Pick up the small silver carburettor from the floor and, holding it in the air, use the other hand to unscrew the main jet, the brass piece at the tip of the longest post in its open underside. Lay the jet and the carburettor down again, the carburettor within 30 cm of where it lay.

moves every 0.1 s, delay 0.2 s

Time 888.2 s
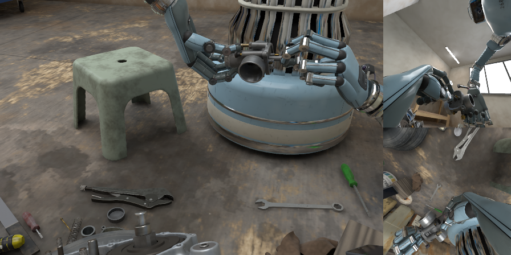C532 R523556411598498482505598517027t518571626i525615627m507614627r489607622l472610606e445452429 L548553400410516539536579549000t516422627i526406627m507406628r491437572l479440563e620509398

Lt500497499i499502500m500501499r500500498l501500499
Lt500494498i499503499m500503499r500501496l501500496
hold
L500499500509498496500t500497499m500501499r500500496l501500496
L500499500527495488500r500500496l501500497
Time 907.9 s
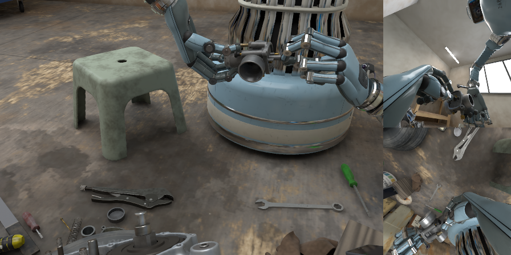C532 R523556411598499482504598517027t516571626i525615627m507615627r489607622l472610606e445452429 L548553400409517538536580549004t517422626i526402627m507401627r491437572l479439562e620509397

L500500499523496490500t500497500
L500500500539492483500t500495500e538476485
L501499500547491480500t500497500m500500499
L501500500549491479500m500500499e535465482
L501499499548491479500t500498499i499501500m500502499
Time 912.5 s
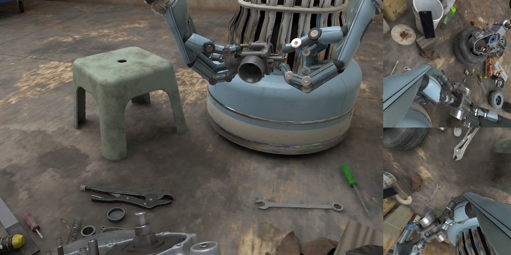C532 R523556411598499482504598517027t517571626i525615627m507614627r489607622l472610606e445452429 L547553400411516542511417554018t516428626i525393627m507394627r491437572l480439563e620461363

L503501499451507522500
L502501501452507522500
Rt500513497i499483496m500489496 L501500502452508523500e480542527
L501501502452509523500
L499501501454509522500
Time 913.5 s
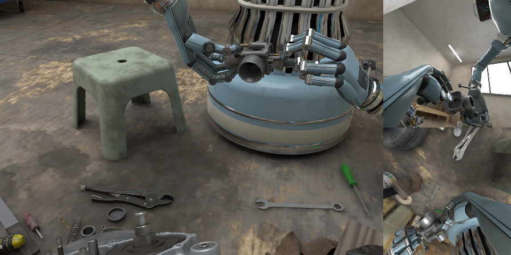C532 R523556411598499482504598517027t516571626i526615627m507615627r489607622l472610606e445452429 L548553400410515541536578551015t516426627i525395627m507396627r491437572l480439563e620509397

Lt500501500i500505500m500505500
Lt500494498i500505500m500505500
L500500500512498494500i500505500m500504500
L500500500529495486500
L501499500541492481500t500501500i500500499m500501500r500500499
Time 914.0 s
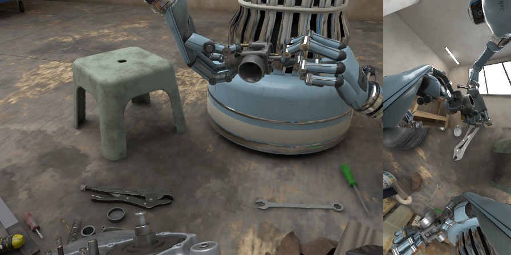C532 R523556411598499482504598517027t516571626i526615627m507615627r489607622l472610606e445452429 L548553400410515541536580549001t516421626i525403627m507404627r491437572l480439563e619510398

L501499500546491479500t500499499i499501499m499502499r500500497l500500497
L501499500548492478500t501498499r500501496l501500496e536463482
L501499500549492478500r500500496
L501499500549492478500t500498500r500500496l501500496e522459479
L501499500548492479500r500500496e512457475
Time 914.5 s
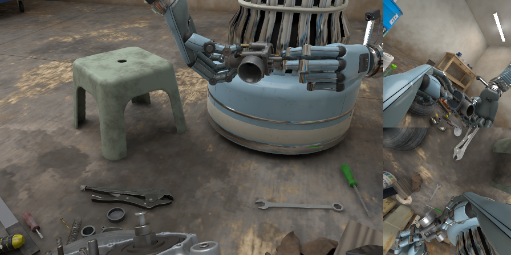C532 R523556411598499482504598517027t516571626i526615627m507615627r489607622l472610606e445452429 L548553399410516540542512590000t516419625i525404627m506406627r491437569l479439560e639495391

L501499501548492479500i500502500r499500496l500500497
L501499501547493479500t500497499m500502500r499500496l500500497e490453468
R500499500 L501499502543494480500r499500496l500500497
L500498502534495484500r500500496l500500497e470457467
L499498501527496488500r500499497l500499497e454456466
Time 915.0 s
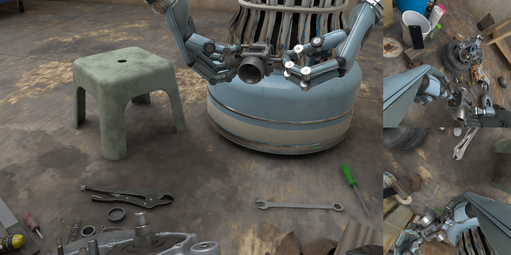C532 R523556411598499482504598517027t517571626i526616627m506615627r489607622l472610606e445452428 L548553399410515540515424563000t516418626i525406627m506405627r490437563l479439555e643472377

L499499499524496489500m500503499e444455468
L500500498528496487500r499498498
Rt502513497i497482496 L500501499537495482500
L500500498544493478500
L500500498547493477500i500501500
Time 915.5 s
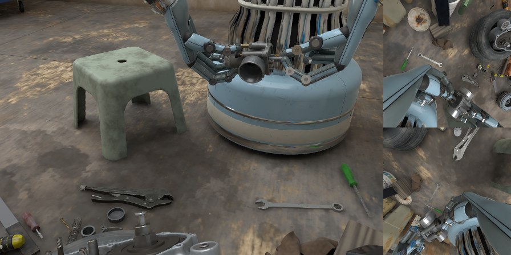C532 R523556411598499482504598517027t516571626i526615627m506615626r489607622l472610606e445452428 L548553400409514540490401511000t516417625i525406627m506407627r490437559l478438551e622450361

L500501499548493477500
L500501499549493477500
L500500499541493481500m500501500
L501500500522496490500t500503500i500496500m501496500r500499504l501501503
Lt500508501i501490500m501489500r500501505l501501504
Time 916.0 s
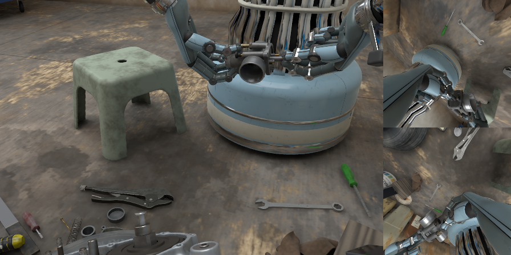C532 R523556411598499482504598517027t517571626i525616627m506614626r489607622l472610606e445452428 L548553399410516540458441431000t516417625i526407627m506407627r490436558l478438551e611457360

Lt500511501i500489500m500488500r500501511l501501506
L501501500i500490500m500489501r500501506
Li500493500m500492500
Li500498500m500497500r500500503l501500502
Rt499513497 Li500501500m500501500l501500502
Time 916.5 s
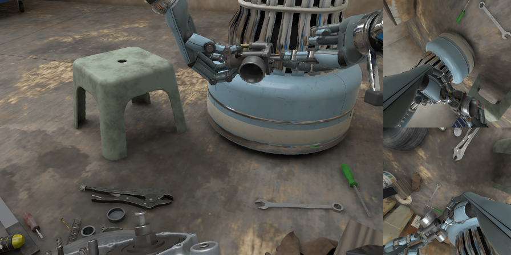C532 R523556411598499482504598517027t518571626i525616626m506614626r489607622l472610606e445452428 L548553399410516541457459420015t516426626i526395627m507395627r490437567l479439558e611465362

Ll501500502
Lr500500502l501500502
Ll501500502
L500500501492501503500l501500502e512497501
L501501501474504512500e532483501
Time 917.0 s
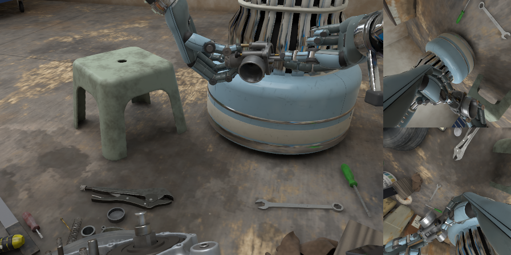C532 R523556411598499482504598517027t517571626i525615626m506615626r489607622l472610606e445452429 L548553399410516540457459420018t516428626i526394627m507394627r491437571l479439561e611465362

L501501500459506518500
L500499500456507519500
L499498500459507518500
L499498501468505515500
L498496502477504512500e459472490
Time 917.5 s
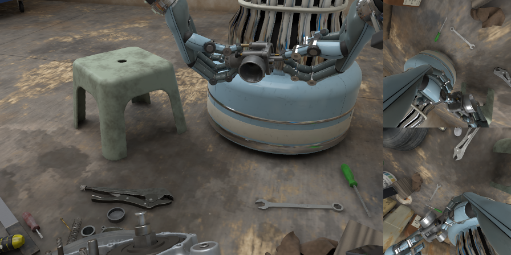C532 R523556411598499482505598517027t517571626i525615626m506615626r489607622l472610606e445452429 L549554399410516539466417456018t516428626i526394627m507394627r491437572l479439562e622454362

L499497500480503509500e465484494
L501500498480503507500e484498498
L502502499478503508500e499512501
L501502500468505513500e511530504
L500500501458507519500e531553512
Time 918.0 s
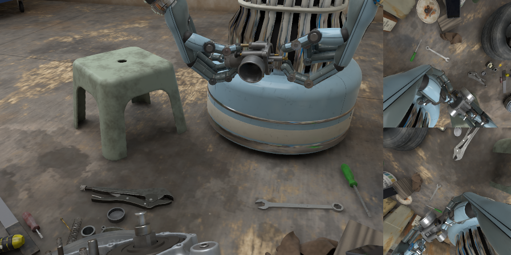C532 R523556411598499482504598517027t517571626i525615626m506615626r489607622l472610606e445452429 L548552400409515539485401503018t516428626i526394627m507394627r491437572l479439562e610444359

L500500501453508521500e551569525
L500500500452507522500e559573539
L501500499451507522500e555567549
L503500499451507522500
L504501499451507522500
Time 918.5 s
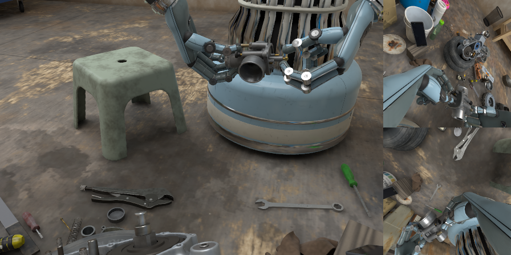C532 R523556411598499482504598517027t517571626i525615626m506615626r489607622l472610606e445452429 L548553400410516540519431570018t516428626i526394627m507394627r491437572l479439562e627471369

L501501501451508523500
L500500502452508522500e479542527
L500500502453508522500
L499500501454508521500e475535529
L499501501456508519500t500497500i500504500m500504500e476532532
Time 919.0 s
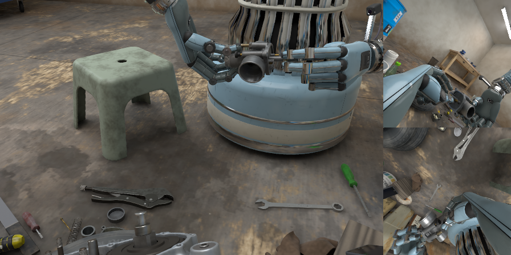C532 R523556411598499482504598517027t517571626i525615626m506615626r489607622l472610606e445452429 L549553399409516539542525587018t516428626i526394627m507394627r491437572l479439562e630497387

L500501501471505512500t500494500i500505500m500505500
L501501501t500494500i500505500m500505500
L500500501499500501500t500495500i500505500m500505500
L501501500t500501500i500505500m500505500
Lt500503500i500505500m500505500
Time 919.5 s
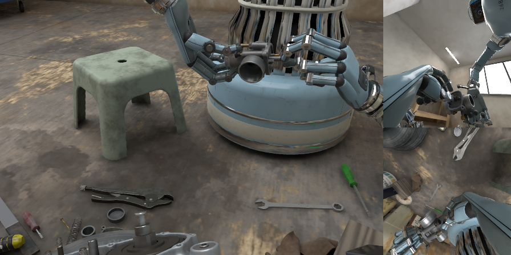C532 R523556411598499482504598517027t517571626i525615626m506615626r489607622l472610606e445452429 L548553400409516540535580549008t516423626i526398627m507398627r491437572l479439562e620510398

L500500500502499499500t500494498i500505500m500505500
L499500500515497493500t500499500
L500499500532494486500t500497500
L501499500543493481500t500502500i499501500
L501499499547492479500t500499499i499502499m500501499r500500497l501500498e541466482
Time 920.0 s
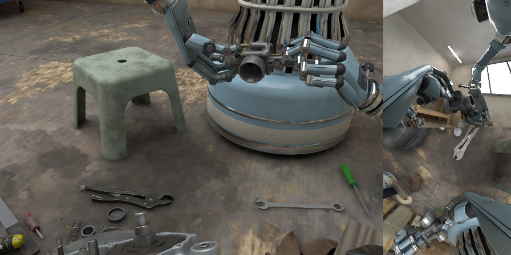C532 R523556411598499482504598517027t517571626i525615626m506615626r489607622l472610606e445452429 L548553400409516539536577553000t516421626i526405627m507405627r491437572l479439562e622509398

L501499499548492479500t501496498i499504499m500504499r500501496l501500496
L501499500549492479500i499504499e528461480
L501499500549492479500r500500496l501500496
L501499500549492478500r500500496l501500497e511456475
L500498500548492479500r500500496l501500497
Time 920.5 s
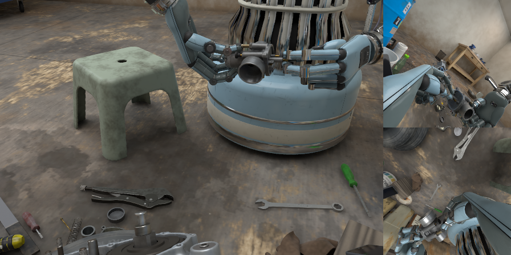C532 R523556411598499482505598517027t517571626i525615626m506614626r489607622l472610606e445452429 L548553399409516539537488592000t516420625i526409627m507404628r491438568l479439559e642491389

L500498501547493480500t500498500r499500496l500500497e487452466
L500498501541494482500r499500496l500500497
L499498500532495486500r499500496l500500497e470458468
L499498500526496489500r500499497l500499497e454457467
L499499499523497490500t500498499i500501500m499504499e445456469
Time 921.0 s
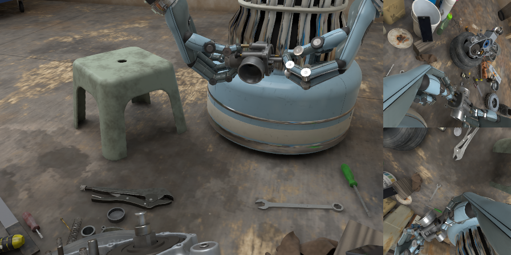C532 R523556411598499482504598517027t517571626i525615626m506614626r489607622l472610606e445452429 L548553400409515539509416554000t517419625i525411626m507406627r491439563l479439554e641467373

L499500497527496487500m499503499r500498499
L500501497538494482500r499498499
L500501497545493479500t500495499i500502501m500503500r499498499
L501501497548493478500i500502500r499498499
L500500498548493478500t501495499r500498499
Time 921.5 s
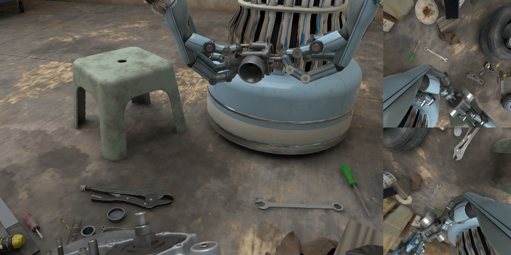C532 R523556411598499482504598517027t516571626i525615626m506615626r489607622l472610606e445452429 L548553400409514538482402493000t516418625i525411626m506410626r491437559l478438551e617446360

L500500498548493478500
L501501498539494483500t501497499i499501500m500501500
L502501499520497491500t500503501i500495500m501494500r500500502l501500503
Lt499509501i501489500m500488500r500502509l502503507
Lt499512502i500487500m501485500r500502512l501501510
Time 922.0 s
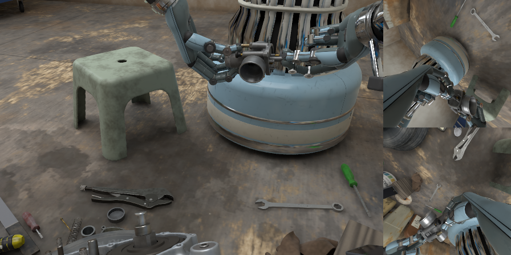C532 R523556411598499482504598517027t516571626i525615626m506615626r489607622l472610606e445452428 L548552399409516539458455421000t517416625i526412627m507411627r491435558l478438551e612463362

L500502500t499511502i500486500m500487500l501500507
L500501500t500506500i500488500m500491500r500500505
Li499495500m499498500l501500502
Li499500500m500501500
hold
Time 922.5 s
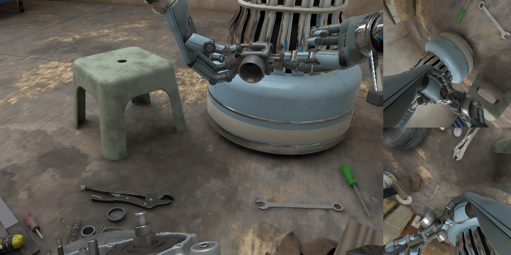C532 R523556411598499482504598517027t516571626i525615626m506615626r489607622l472610606e445452428 L548553399409516539458459419018t516428627i526393627m507393627r491437570l479439561e611465363

Li500502500
hold
hold
L501501501480504509500e526490501
L501502500460508518500
L500499499455508521500
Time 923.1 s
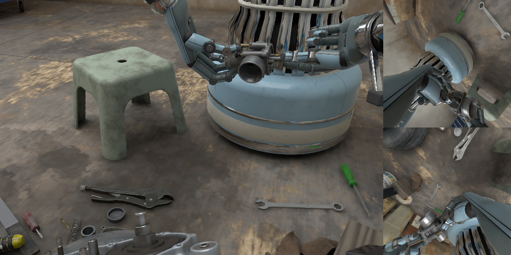C532 R523556411598499482504598517027t516571626i525615626m506615626r489607622l472610606e445452429 L548553399410516540457455421018t516428626i525394627m507394627r491437571l480440563e611465363

L500499500457507520500
L499498500465505516500
L497496501475504512500
L498497501481503509500e457477491
L500499499482503508500e476492497
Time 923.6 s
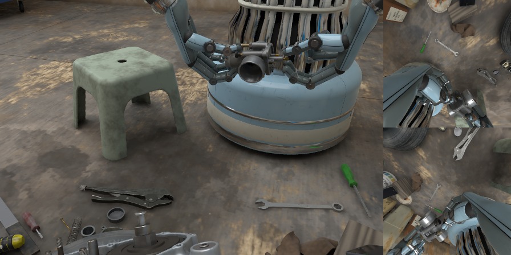C532 R523556411598499482504598517027t516571626i525615626m506615626r489607622l472610606e445452429 L548553399409514540477404482018t516428626i525394627m507394627r491437571l480440563e621449361

L502501498481503507500e494505500
L501501500475504511500e505519502
L500501501463506517500e523541507
L500500501455507520500e545562520
L501501500452506522500e558572534
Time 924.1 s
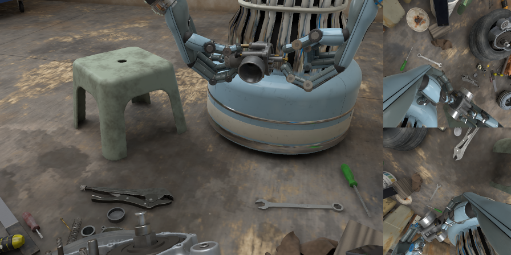C532 R523556411598499482504598517027t516571626i525615626m506615626r489607622l472610606e445452429 L548553399410514541497403525018t516428626i525394627m507394627r491437571l480440563e611447359

L502500499451506523500e557570546
L503500499451506523500e544563550
L503500499451506522500
L502501501452507522500
L500500502452508523500e481544527
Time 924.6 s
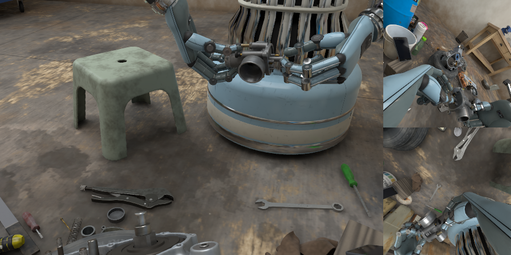C532 R523556411598499482504598517027t516571626i525615626m506615626r489607622l472610606e445452429 L548553399410515541531456585018t516428626i525394627m507394627r491437571l480440563e636481377

L500500502452508523500
L499500502453508522500
L499500501456507520500e472534530
L500501501464506517500t500495500i500505500m500505500
L501502501480503509500
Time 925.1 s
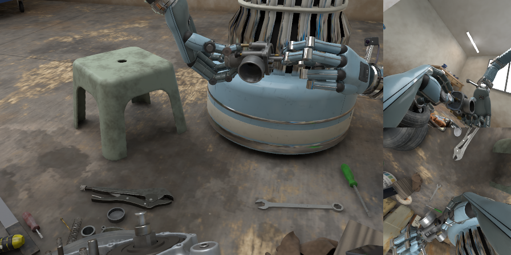C532 R523556411598499482504598517027t516571626i525615626m506615626r489607622l472610606e445452429 L548553399410514540540560569018t516428626i525394627m507394627r491437571l480440563e626503392

Lt500494500i500505500m500505500
Lt500495500i500505500m500505500
Li500505500m500505500
Lt500503500i500505500m500505500
Lt500503500i500504500m500505500
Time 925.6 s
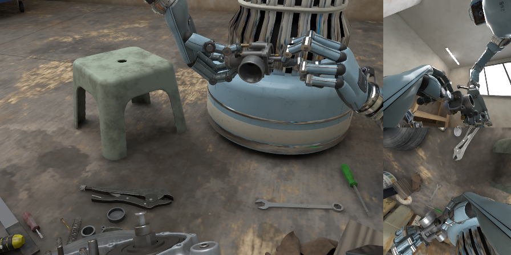C532 R523556411598499482504598517027t516571626i525615626m506615626r489607622l472610606e445452429 L548553400410514540535580549004t516422626i525401627m507401627r491437571l480440563e618510399

Lt500498500i500500499m500501500
Lt500494499i500500499m499500499r500500498l501500498
Lt500492498i499501499m499500499r500501496l501500496
Lm500501499
Lm500502500r499500496l501500496
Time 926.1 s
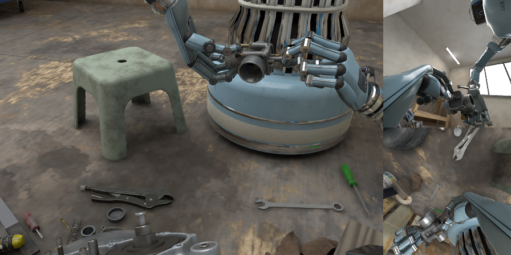C532 R523556411598499482504598517027t516571626i525615626m506615626r489607622l472610606e445452429 L548554400410514540535579550000t516420626i526404627m507405627r491437570l480440561e618510399

Lr499500496l501500497
Lr500500496l501500497
Lr500500496l500500497
Lr500500496l500500497
hold
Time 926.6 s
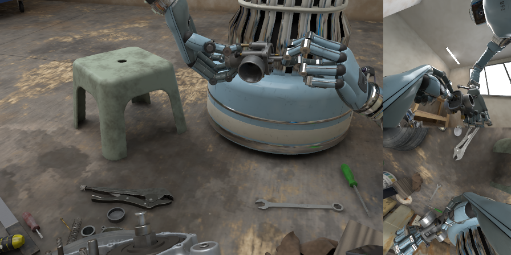C532 R523556411598499482505598517027t516571626i525615626m506615626r489607622l472610606e445452429 L548554400410514540535579550000t516418625i525404627m506405627r491438564l480439556e618510399

L500499500505499498500r499499497l500499497
L500499500521496491500
L501499500535494484500
L501499500543493480500r500498499l500499499
L501499500547493479500e540464481
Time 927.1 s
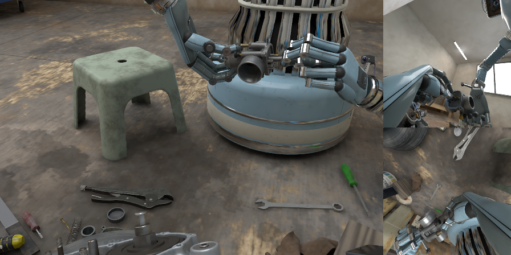C532 R523556411598499482505598517027t516571626i525615626m506615626r489607622l472610606e445452429 L548554399409514540539564567000t516418625i525405627m506406627r491438559l478438552e623508397

L501498500548493478500r499498499
L501498500549493478500r499498499e526458478
L501498500548492478500
L501499500548492478500e508456474
L500499500548493479500
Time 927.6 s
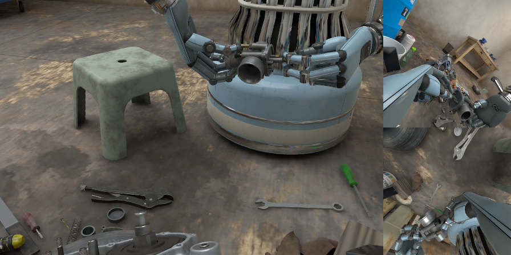C532 R523556411598499482505598517027t516571626i525615626m506614626r489607622l472610606e445452429 L548553399409515539534472590000t516417625i525407626m506404628r490436558l478437551e643489388

L500499500547494480500e483449464
L500498501540495483500
L499498500531496486500e462456467
L498499499527496487500e447455467
L499500497528496486500
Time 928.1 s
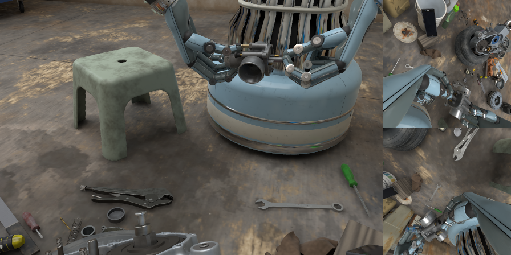C532 R523556411598499482504598517027t516571626i525615626m506615626r489607622l472610606e445452429 L548552400409513540503407538000t516417625i525406626m506405627r490435558l478437551e639465372

L500501497536495483500
L500502496544494479500
L500502496547494477500
L499501496548494477500
L499502497548493477500
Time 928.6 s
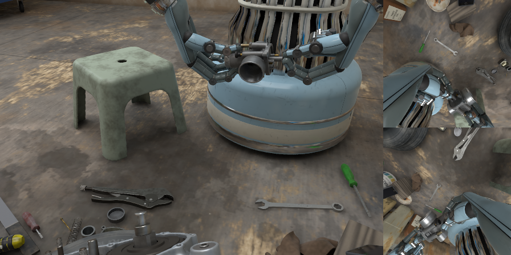C532 R523556411598499482504598517027t516571626i525615626m506615626r489607622l472610606e445452429 L548552400409513539473409469000t516416625i525406626m506406627r490435558l478437551e616445360

L500502498541494481500e499559512
L502502498523496490500
L503502498e506517506
Rt502513497m500489497 L503501498500500500500e508506503
L505501498e508504502
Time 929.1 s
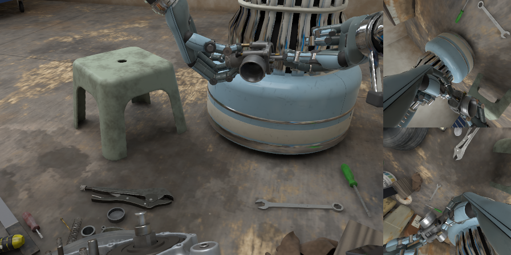C532 R523556411598499482504598517027t516571626i525615626m506615626r489607622l472610606e445452428 L548552399409514540458459419000t516416625i525406626m506406627r490435558l478437551e612466363

L506500497i500501500e509502502
L507499497e508501502
hold
L501500499t500499500
hold
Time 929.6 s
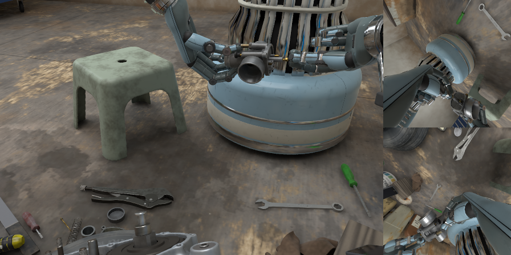C532 R523556411598499482504598517027t517571626i525615626m506614626r489607622l472610606e445452429 L551553398410514540458459419000t516416625i525406627m506407627r490435558l478437551e616468364

hold
L500500500480504509500e518483499
L501501500460508518500t500503500i500497500m500497500r500501503l501500502
L501499500453509522500t500508501i501492500m500491500r500501505l502501507
L500500500455508521500t500511502i501489501m500488501r500501512l501501506e517463498
L498497500467505516500t500510501m500491500l501501508
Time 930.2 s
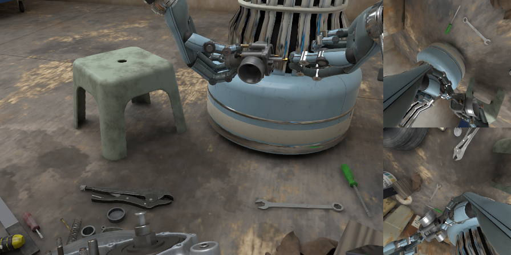C532 R523556411598499482504598517027t517571626i525615626m506614626r489607622l472610606e445452429 L551553397410514541459440431000t516416625i525405627m506406627r490435558l478437551e623461364

L498496500480502510500
L499499501486502507500t500502500r500500503l501501504
L499498501487502507500e463480489
L500499500487502506500l501500501e472488493
L502501498486502505500e486496497
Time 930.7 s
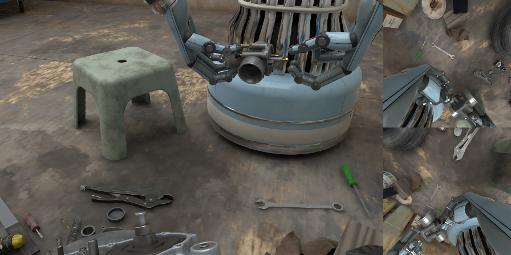C532 R523556411598499482504598517027t517571626i525615626m506614626r489607622l472610606e445452429 L551553398410513542480403489018t516428626i526394628m506394627r490437571l479439562e622446361

L501500500485502506500e497505500
L499500501475503512500e510520503
L500501501462506518500e530543511
L501501501454507521500e551562524
L501500500452506523500e559570538
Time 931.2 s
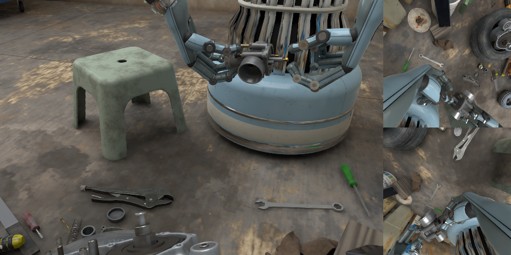C532 R523556411598499482504598517027t517571626i525615626m506614626r489607622l472610606e445452429 L550552398410513542496402521018t516428626i526394628m506394627r490437572l479439563e616447360

L501499499452506524500e553567549
L502500499451506523500e534560548
Rt500513497m500489498 L503501500451506523500
L501501501452507524500
L500500502452508524500e476545525
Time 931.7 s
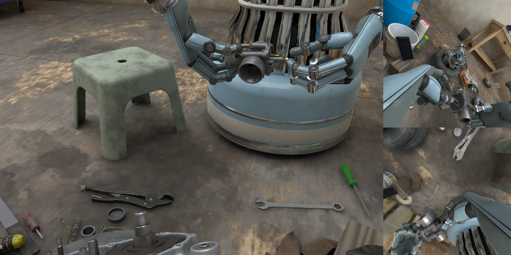C532 R523556411598499482504598517027t517571626i525615626m506614626r489607622l472610606e445452428 L550553397411514542531452582018t516428626i526394628m506394627r490437572l479439563e640480379

L500501503453508523500
L499501503456507522500
L499500502459506520500
L497501502467505515500e470527525
L493502504484503507500
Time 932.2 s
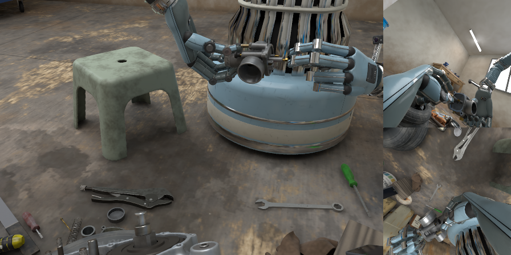C532 R523556411598499482504598517027t517571626i525615626m506614627r489607622l472610606e445452429 L551553397410514542542556572018t516428626i526394628m506394627r490437572l479439563e628504393

L492503505496501502500t500494500i500506500m500504500
hold
Lt500494500i500506500m500504501
Lt500501500i500506500m500504501
Li500506500m500505500
